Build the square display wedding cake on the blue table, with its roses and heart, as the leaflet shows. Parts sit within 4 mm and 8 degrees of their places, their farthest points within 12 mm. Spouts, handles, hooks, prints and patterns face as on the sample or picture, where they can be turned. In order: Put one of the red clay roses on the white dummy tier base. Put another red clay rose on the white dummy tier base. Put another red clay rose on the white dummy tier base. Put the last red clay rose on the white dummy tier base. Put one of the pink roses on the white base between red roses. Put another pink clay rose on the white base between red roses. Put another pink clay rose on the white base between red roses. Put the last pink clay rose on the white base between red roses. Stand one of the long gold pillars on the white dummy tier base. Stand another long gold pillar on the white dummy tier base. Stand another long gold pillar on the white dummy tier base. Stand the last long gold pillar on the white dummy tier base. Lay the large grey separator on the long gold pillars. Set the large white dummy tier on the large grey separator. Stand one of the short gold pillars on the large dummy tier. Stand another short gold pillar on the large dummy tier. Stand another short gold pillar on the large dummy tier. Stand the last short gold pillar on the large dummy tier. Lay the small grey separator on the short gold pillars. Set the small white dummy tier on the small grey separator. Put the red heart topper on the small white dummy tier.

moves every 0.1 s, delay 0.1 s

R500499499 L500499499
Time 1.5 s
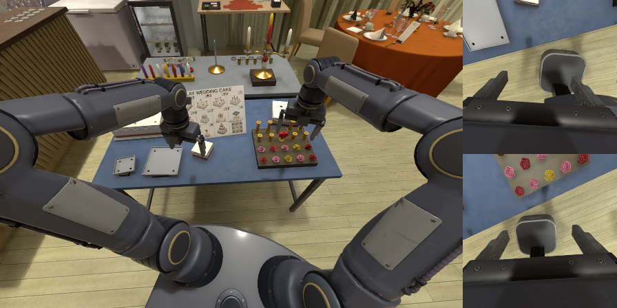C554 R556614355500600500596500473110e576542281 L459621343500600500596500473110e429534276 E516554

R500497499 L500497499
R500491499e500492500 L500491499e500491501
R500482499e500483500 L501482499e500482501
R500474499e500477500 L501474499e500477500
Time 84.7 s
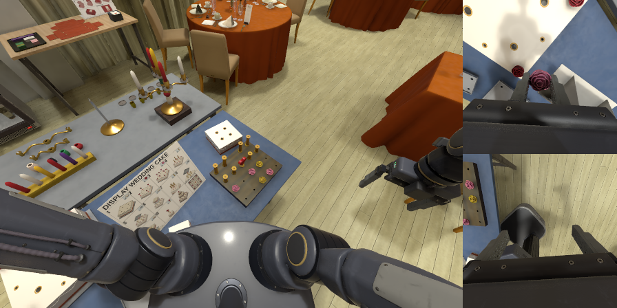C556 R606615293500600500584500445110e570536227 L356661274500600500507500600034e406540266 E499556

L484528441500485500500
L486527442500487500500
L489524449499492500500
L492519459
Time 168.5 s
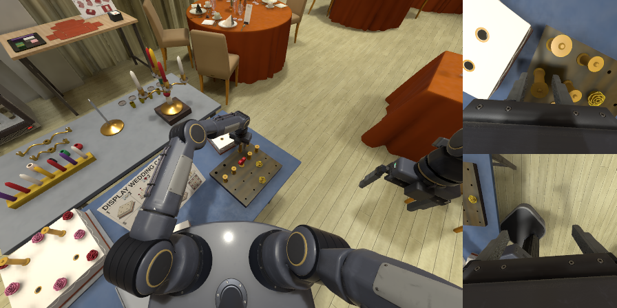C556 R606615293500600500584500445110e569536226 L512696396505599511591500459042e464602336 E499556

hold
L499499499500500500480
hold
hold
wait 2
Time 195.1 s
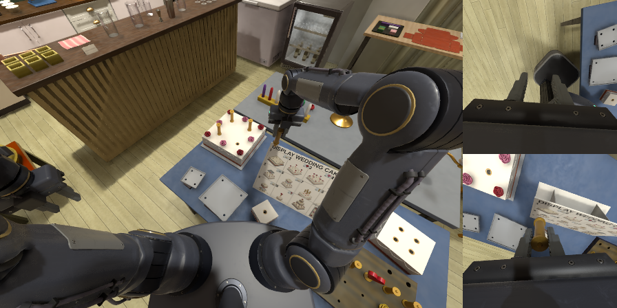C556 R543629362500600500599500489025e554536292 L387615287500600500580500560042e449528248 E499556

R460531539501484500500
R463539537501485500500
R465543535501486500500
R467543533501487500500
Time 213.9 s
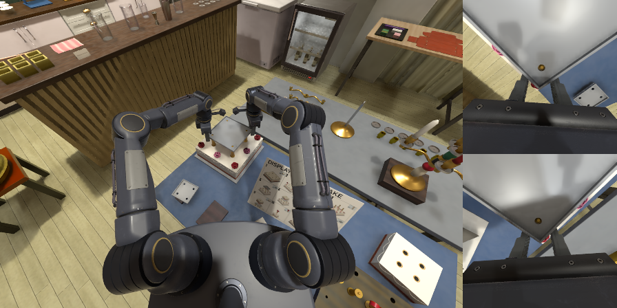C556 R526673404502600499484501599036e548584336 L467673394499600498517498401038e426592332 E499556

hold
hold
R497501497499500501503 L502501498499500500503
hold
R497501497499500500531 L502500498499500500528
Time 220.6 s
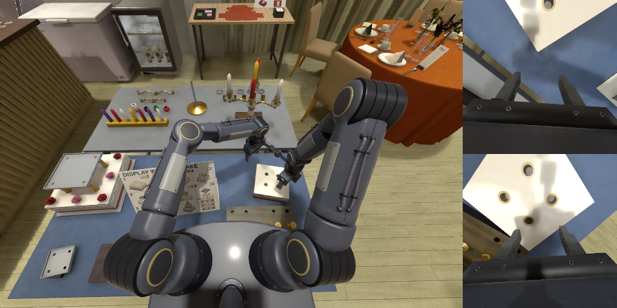C556 R564691334501600499575500566067e565555316 L528689373499600501425499434066e462603336 E498556

R509506477500507500500 L519510491500507500500
R505503484 L512507493500503499500
R502501492 L506502497
R500500496
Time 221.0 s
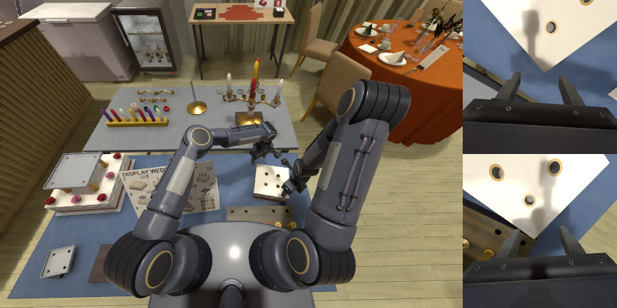C556 R567693326501600499581500559067e567556316 L535693370499600501419499441066e470608335 E499556

hold
hold
R499499500 L499499499
hold
hold
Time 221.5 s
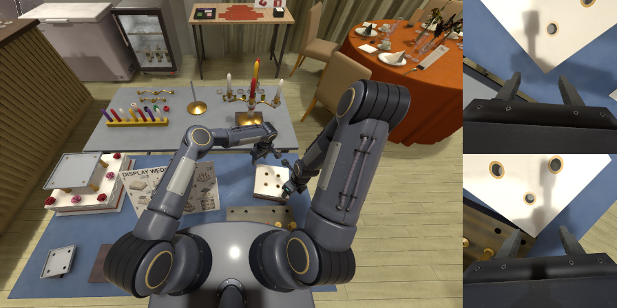C556 R567693325501600499581500559067e567556317 L535693370499600501419500441066e470608335 E499556

R499499500 L498499499
hold
hold
hold
R498502492500501500500 L499503492
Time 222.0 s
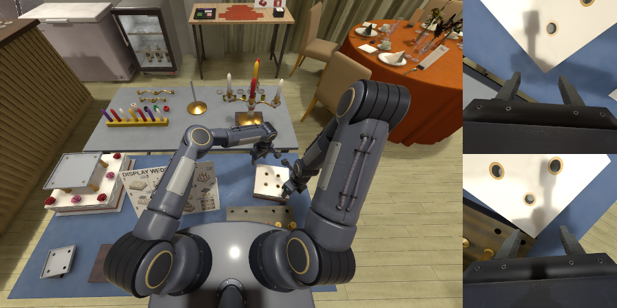C556 R567693326501600499581500559067e567556317 L535693370499600501419500441066e470608335 E499556

R496505486 L498506487501501500500
R496510487 L498510488
R498512492500501500500 L498512494
R500513497 L500513497
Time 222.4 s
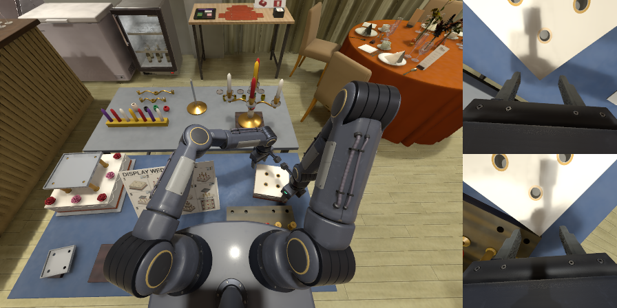C556 R566696322501600499581500558067e566558319 L535696366499600502418500442066e469608335 E499556

R500513498 L499512498
R499512499 L499511499
R499512499 L499512500
R499511499 L499512499
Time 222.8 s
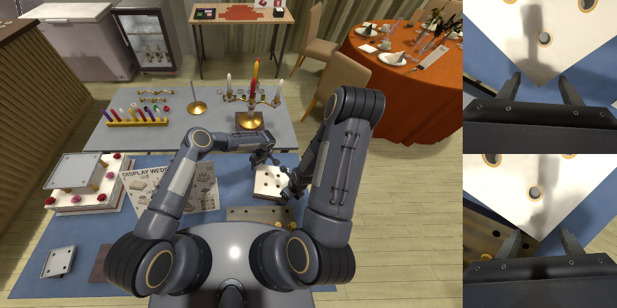C556 R566701321501600499582500557067e565564323 L535702366499600502419500442066e470611335 E499556

R499510499 L499510499
R499506499 L499505499
hold
hold
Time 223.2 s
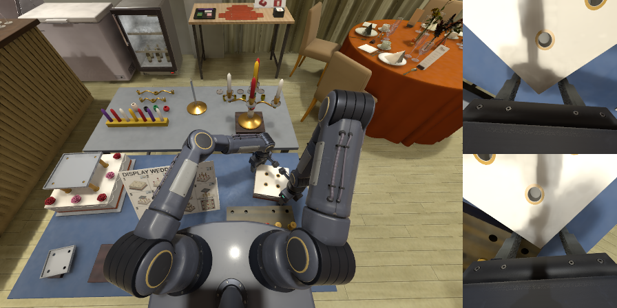C556 R566705321501600498582500557067e565568326 L535705366499600502419500442066e471614335 E499556

R500499500500500499497 L500499499500500500497
hold
hold
R499499499500500500497 L499500499500500500497
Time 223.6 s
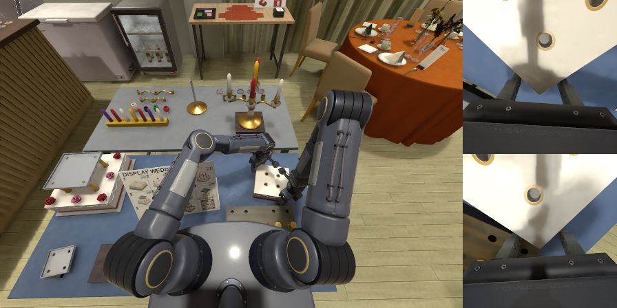C556 R566705321501600498582500557064e564568327 L535705366499600501419500442063e471614334 E499556

R499499499500500500497
R499499499500500500497 L499499499500500500497
R499499499500500500497
R499499499500500500497 L499499499500500500497
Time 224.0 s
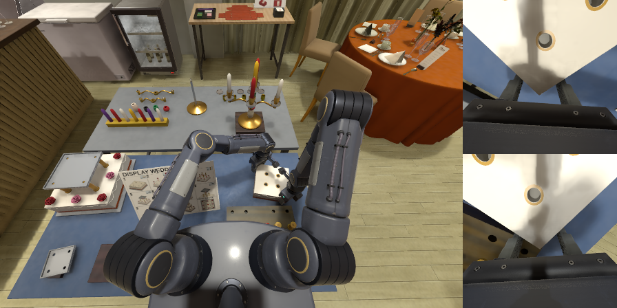C556 R566705321501600498582500557058e564568327 L535705366499600501419500442057e471614334 E499556

R499499499500500500497
R499499499500500500497 L499499499500500500497
R499499499500500500497
R500500499500500500497 L499499500500500500497
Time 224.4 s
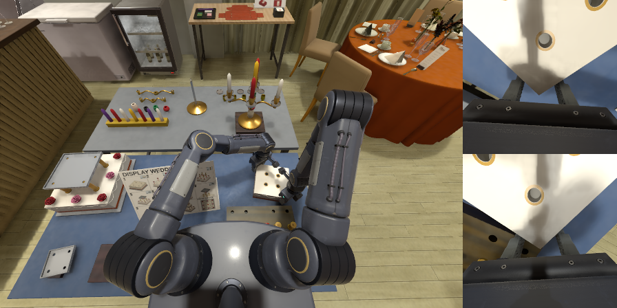C556 R566705321501600498582500557052e564568326 L535705366498600501419499442051e471614334 E499556

R500500499500500500497
R499499499500500500497 L499499499500500499497
R499499499500500500497
R499499499501500500497 L499499499500500500497
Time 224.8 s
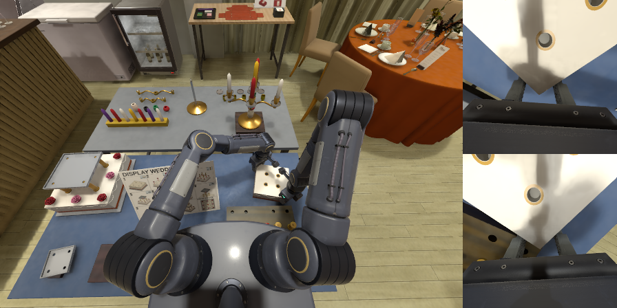C556 R566705321501600498582500557046e564568326 L535705366499600501419500442045e471614334 E498556

R499499499501500500497
R499499499500500500497 L500499499500500500497
R499499500500500500497
hold
hold
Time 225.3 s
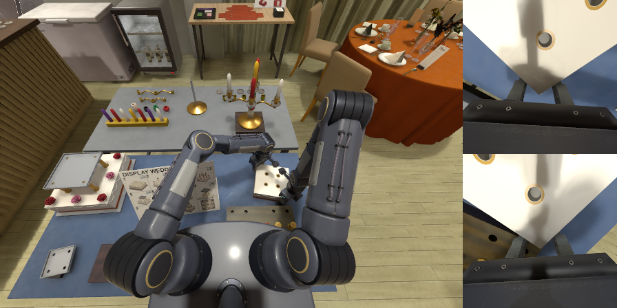C556 R566705321501600498582500557043e564568326 L535705366499600501419499442042e471614335 E499556

hold
R499495499 L499495499
R499490500 L499490499
R498485500500500500497 L499484500
R497481501 L497481501e494491501
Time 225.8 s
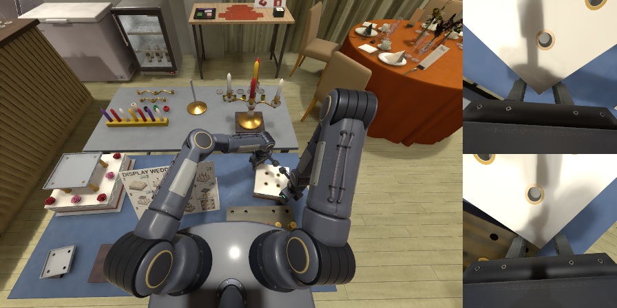C556 R566703321501600499582500558043e564567325 L535703366499600501419499442042e471613334 E499556

R496475505500499500500 L495474503501499500500e491488502
R495469509500497500500 L491469505501498500500
R495465515500494500500 L486465507500494500497
R495465520500490500500 L481465507500490499500
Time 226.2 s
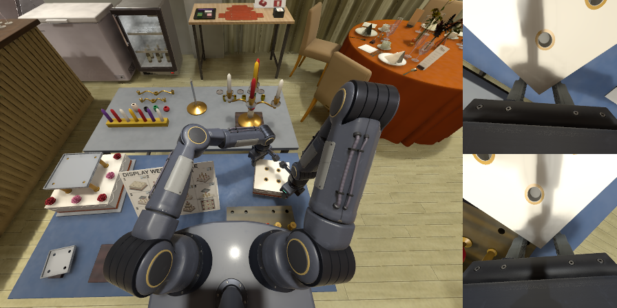C556 R565693324501600498580500560043e564558318 L532693368498600502420500440042e467608335 E499556

R495466525500487500500 L477466508500487499500
R494468528500486500500 L475468508500486500500
R493471529500485500497 L475471508499486500497
R492471531501485500500 L474471508500485500500e478486500
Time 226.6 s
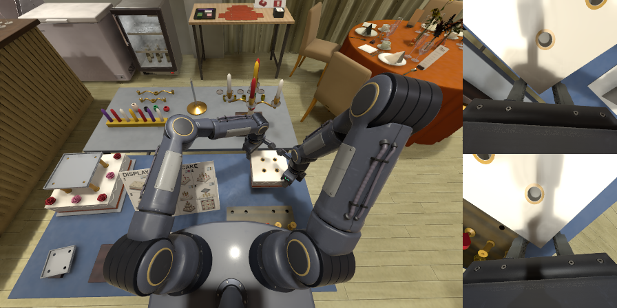C556 R563680334501600498568501573042e567549308 L523680372498600501432500426042e459598336 E499556

R491471532501485500497 L475472507500485500500e479487499
R491471532501485500500 L476472506500485500500e481484497
R491472533500484500497 L477472506499485500500
R490473533500485500500 L478472505499485500497
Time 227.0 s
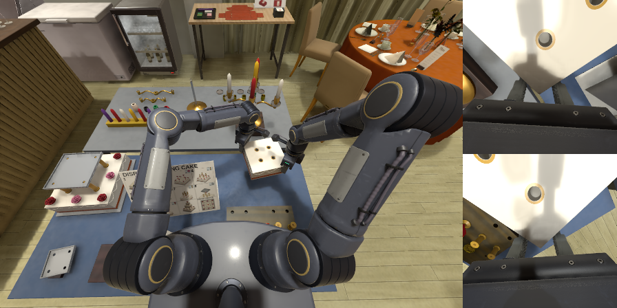C556 R560668347502600498550501586041e569546304 L513669375498600501450500413041e450591335 E499556

R489473533501485500500 L478472505499485500500
R488472533501485500497 L479472505500485500500
R487472534501485500500 L480472505500485500500
R486472534501485500500 L480472505500485500500
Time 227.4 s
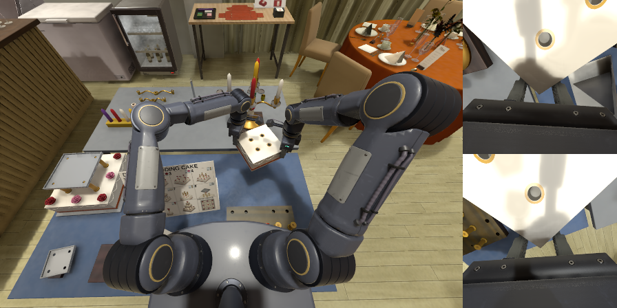C556 R556657361502600498530501595041e569546304 L504658378498600500470500404041e443584333 E499556

R485473534501485500500 L481473504499485500497
R485472534501485500497 L482472504499485500500
R484473534501485500500 L483472504499485500500e492491495
R484473533501485500500 L485473505500485500500e493493495
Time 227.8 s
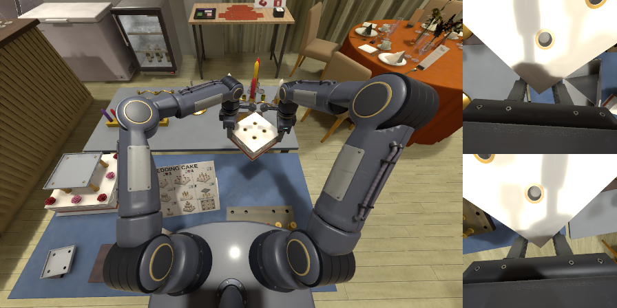C556 R551646375502600499509501600041e567549309 L496647380498600500491500400041e439577330 E499556

R484476529501487500500 L486476505500487500500
R486480524501490500500 L489479504500490500500
R489485516501494500497 L492483504500494499497
R492489509 L495488504
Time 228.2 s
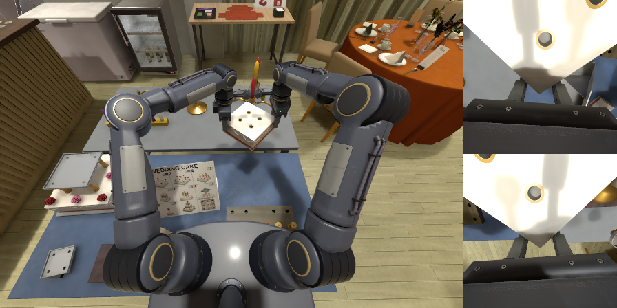C556 R546637387503600499492501600040e564553314 L491638382498600500509500400041e436574327 E499556

R495493504 L498492503
L500496501
R499499499
hold
hold
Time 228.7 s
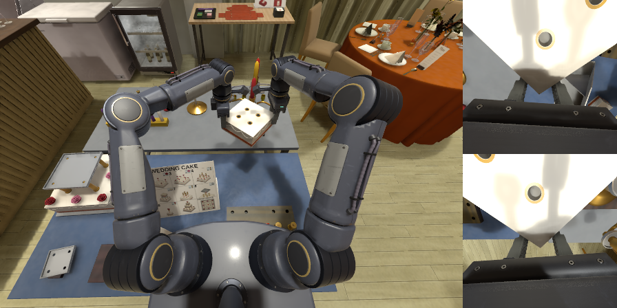C556 R544635389503600499491501600040e562554316 L489636384499600500510500400040e436573327 E499556

hold
B500502501
B500508505
B499518512
B499528519
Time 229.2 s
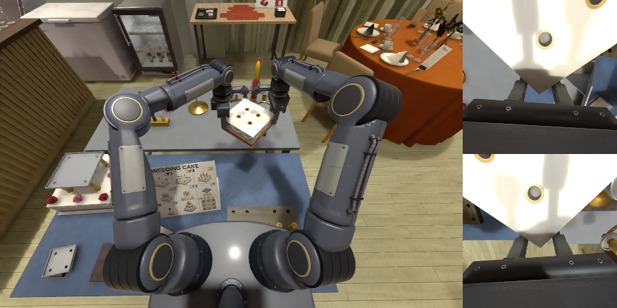C556 R544635389502600499491501600040e562554315 L489636384499600500510500400040e436573327 E498556

B498537525
L498498499499500500500 B498544530
B497552535
B497558539
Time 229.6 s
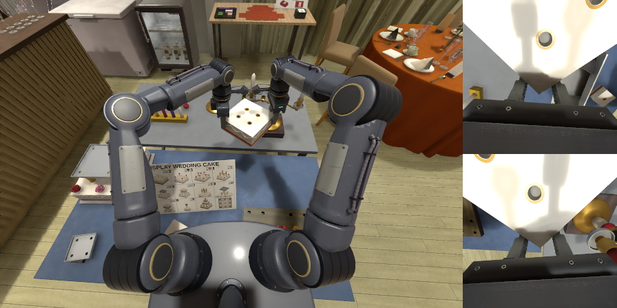C556 R544635389503600499491501600040e565554315 L489636384498600499510500400040e439573328 E498556

L500499498 B496564543
B495567545
B495571548
B495573549
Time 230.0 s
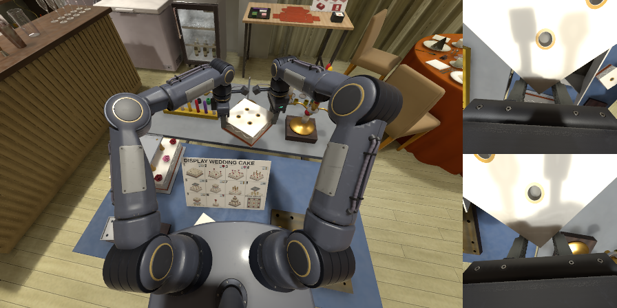C556 R544635388503600499491501600040e567554315 L489636383498600499510499400040e441573328 E498556

B495574550
B494573549
B495570548
B495567546
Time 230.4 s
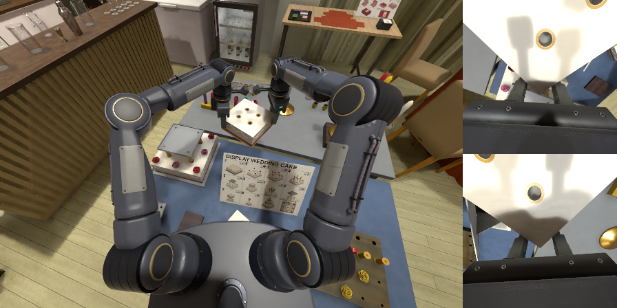C556 R544635388503600499491501600040e567554314 L489636383498600499509499400040e441573328 E499556

B496561541
L503499499500500500497 B497554536
L504498498 B497548533
B498540528
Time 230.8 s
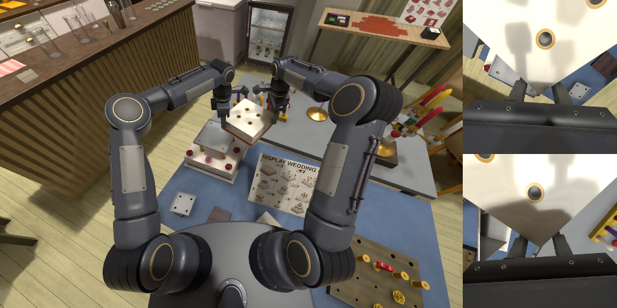C556 R545635389503600499491501600040e566554315 L490636384499600500509500400040e440573328 E499556

B499531521
B499522515
B499512508
hold
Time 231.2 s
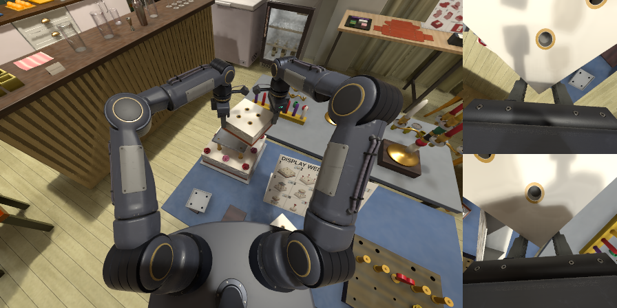C556 R545635389503600499491501600040e564554315 L490636384499600500510500400040e438573327 E499556

hold
hold
hold
hold
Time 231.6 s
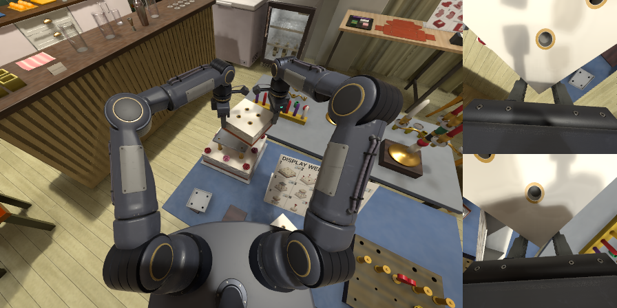C556 R544635389503600499491501600040e562554316 L489636384498600500510500400040e436573327 E498556

hold
hold
R495502503500499501500 L498501500500499500500
R490505507500497501500 L493504500500497500500
R484508513500494500497 L488508501500494499500
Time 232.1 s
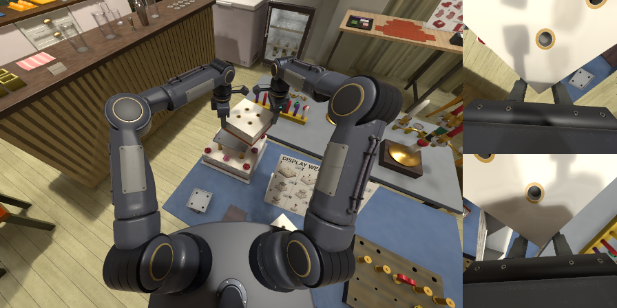C556 R544636389502600499490501600040e562555316 L489636384498600500510500401040e436573327 E499556

R480511518501491500500 L485511500500491499500
R475514522501488500500 L482513500500489500500
R474515523501488500500 L481514500500488500500
R476513521501489500500 L484513501500489500500
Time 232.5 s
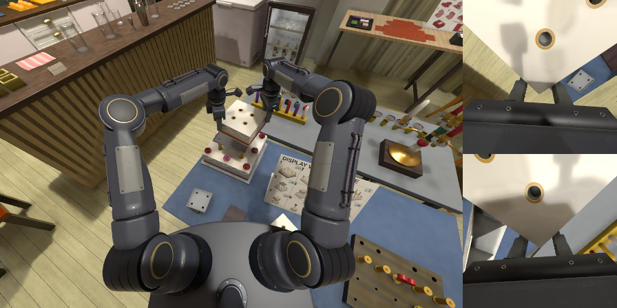C556 R537640397502600500478501598040e557562323 L483641384498600499522500402040e432574326 E499556

R479511517500491500500 L487510500500491500500
R484508511500493500500 L491507500500493500500
R488506507 L494505501500496499500
R493503502501498500497 L497502501500498499497
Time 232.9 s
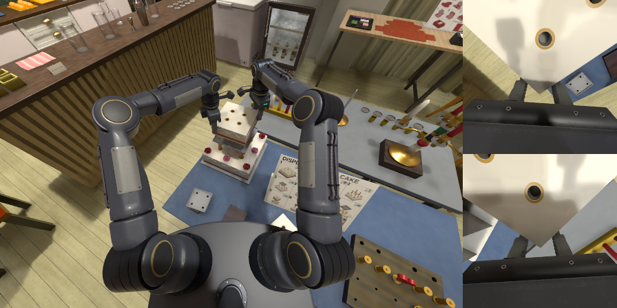C556 R529645404503600500465501594040e551572330 L477646385498600499535500406040e428574326 E498556

hold
R499499498
hold
hold
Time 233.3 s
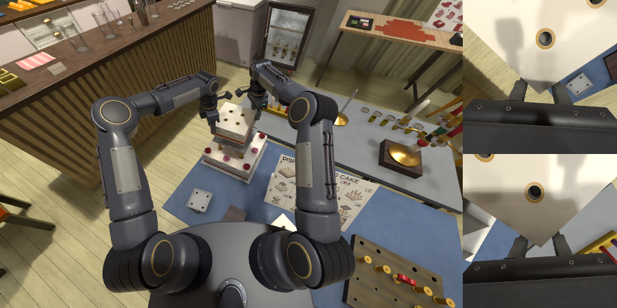C556 R528646405503600500464501593039e549573331 L476647385499600499536500407040e427575326 E499556

R499499498500500501497 L502498499500500500497
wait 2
L501499499
hold
R499500498 L502500499
R503503498500501500500 L505503501499501500500
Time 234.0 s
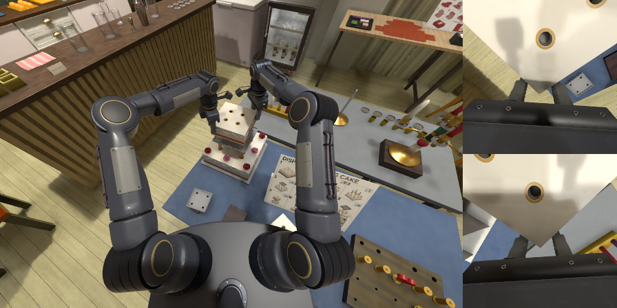C556 R528646405502600500464501593039e550573331 L476647385499600499536500407040e427574326 E499556

R507508498500502500500 L508508503499503500500
R507516498500502500500 L508515503
R505522498500502500500 L507520501500502499500
R501522497 L504521500
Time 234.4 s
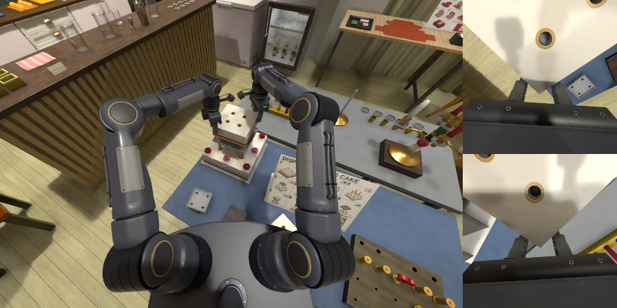C556 R530651405503600500466501594039e550574331 L478651386498600498534499406040e429577328 E499556

R500518498 L502518500e500514506
R499514498 L502513499
R499510498 L502509499500500500500
R499507498 L502506499
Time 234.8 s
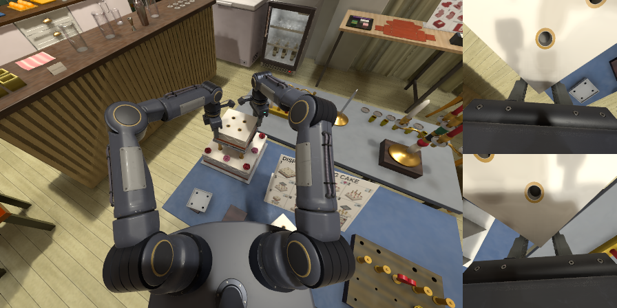C556 R531658405503600500467501594039e551577332 L479658387499600499533499406039e429581329 E499556

R498507497 L501507499
R498509497 L501508499499500500497
R498510496498500500497 L501506499499500500497
L502506499
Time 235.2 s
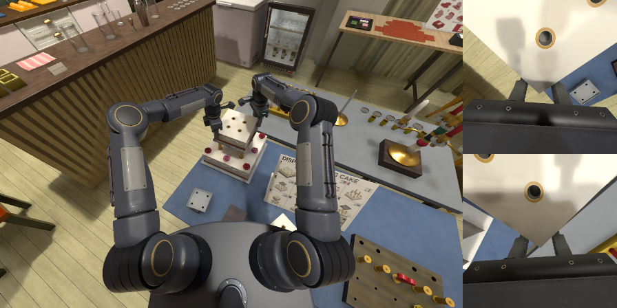C556 R531658406502600502467499595039e552577333 L479660387499600500534500406039e429582330 E499556

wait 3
L502505499498501500497
hold
hold
R498504496 L502499499
R498500496 L502494499
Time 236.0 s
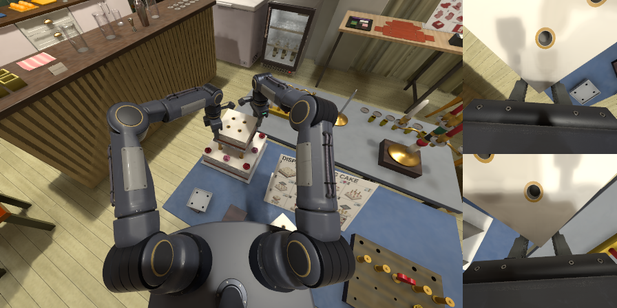C556 R531658406502600502468499595039e552577334 L479660388499600499534500406038e430582331 E499556

R498499496 L501494498
R497499494499499500497 L501496497500500499500
R497502494 L501500496
R498505495499500500500 L502504498
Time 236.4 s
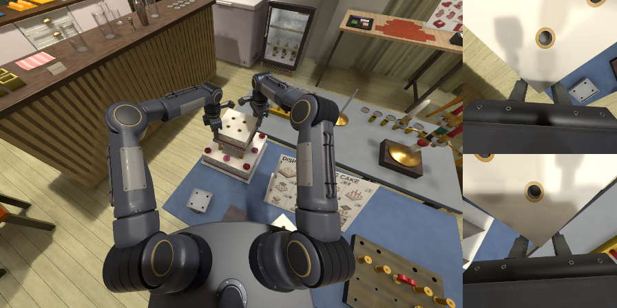C556 R531658405502600501467500594038e552576332 L478659386499600498534499406038e429581329 E499556

R498508497 L502506499
R498510497 L502506499
R498510497498500500497
L502505500
